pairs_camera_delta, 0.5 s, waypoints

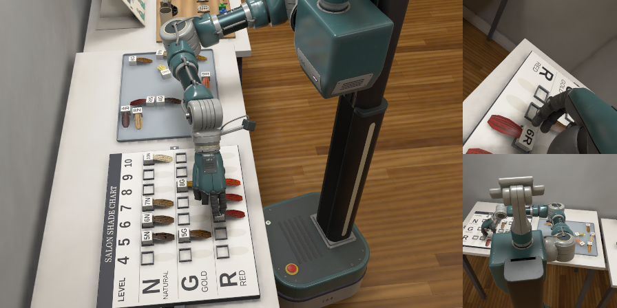R -33 117 1272, 2 69 72, 9 72 -69, 35, tips 15 22 125, 24 72 125, 7 71 125, -10 40 64, -21 39 59. Base. Camera 1070, 0 -69 -73

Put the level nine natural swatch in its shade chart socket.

position x=-58 y=-146 z=+116 rotation rx=+0.3 ry=+2.0 rz=+2.4 grip=-1 thumb thumb_x=+0 thumb_y=+0 thumb_z=+0 index index_x=+0 index_y=+0 index_z=+0 ring ring_x=+0 ring_y=+0 ring_z=+2 little little_x=+0 little_y=+0 little_z=+1 | base forward=+0 left=+0 turn_left=+0.0
